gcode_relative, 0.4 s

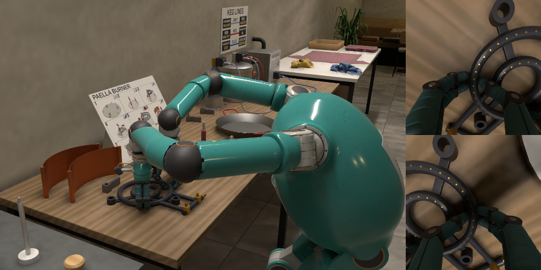R 492 82 17, 1 0 -100, -76 -65 -1, 15, tips 0 -17 146, 12 15 147, -12 15 146. L 531 217 17, 0 -1 -100, 29 -96 1, 16, tips 0 17 146, 12 -17 146, -12 -16 146. Base. Camera 116 1253 650, 20 -92 -34, -97 -22 1

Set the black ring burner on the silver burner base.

T1 G91 G1 X0.3 Y-0.1 Z0.0 A-0.1 B-0.2 C0.0 S0.0
T1 M100 (thumb) 0.0 22.0 -12.5
T1 M100 (index) 0.0 -16.1 -7.8
T1 M100 (middle) 0.0 -15.9 -6.9
T2 G91 G1 X0.0 Y0.0 Z0.0 A0.0 B0.0 C0.0 S14.5
T2 M100 (thumb) 0.0 4.4 0.1
T2 M100 (index) 0.0 3.9 0.0
T2 M100 (middle) 0.0 -0.6 0.6
